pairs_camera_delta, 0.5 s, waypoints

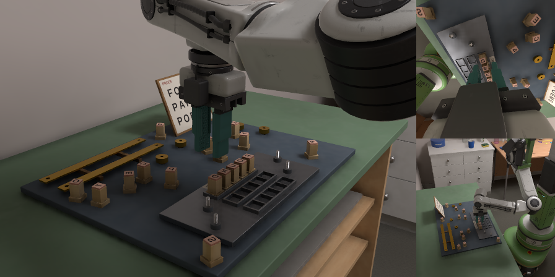R 5 11 730, -1 93 37, -75 -25 61, 28. Base. Camera 385, 0 -93 -36

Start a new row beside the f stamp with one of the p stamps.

position x=-58 y=+3 z=+42 rotation rx=-0.7 ry=+46.4 rz=+18.5 | base forward=+0 left=+0 turn_left=+0.0
